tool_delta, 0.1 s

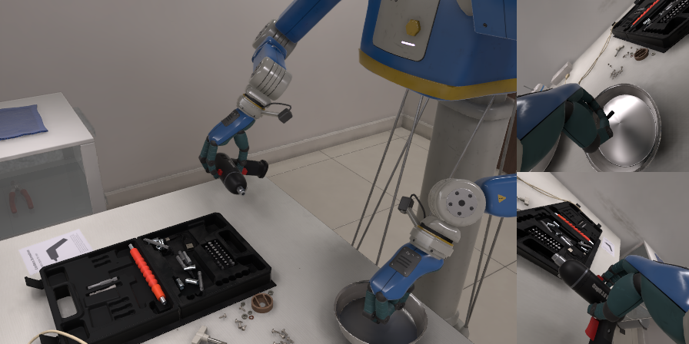R -71 510 934, -2 100 2, -93 -1 -36, 38, tips 15 19 124, 21 72 125, 4 73 125. L 203 582 561, 0 100 1, 81 0 59, 0, tips 19 -39 106, 19 -51 108, 7 -45 62. Base. Camera 620, 0 48 88, 100 0 0

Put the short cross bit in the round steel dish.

R498498511520501499485t502529492i499482495m500490497 L501500522500500500501t499491494i502509495m500500501 B500500500
